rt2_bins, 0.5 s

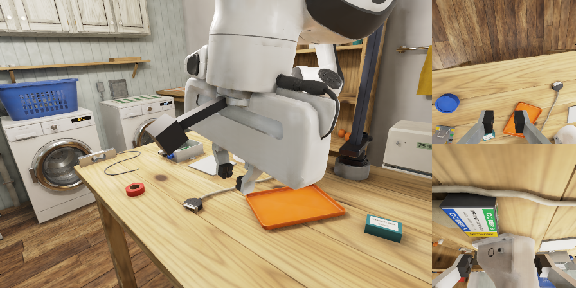R 83 -186 80, -17 -48 -86, 94 -34 0, 80. L 605 -11 248, 8 -14 -99, -21 -97 12, 26. Camera 811 155 383, -69 -65 -33, -67 74 -7

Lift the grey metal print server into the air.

0 91 120 112 129 128 128 0 73 167 141 116 127 143 172
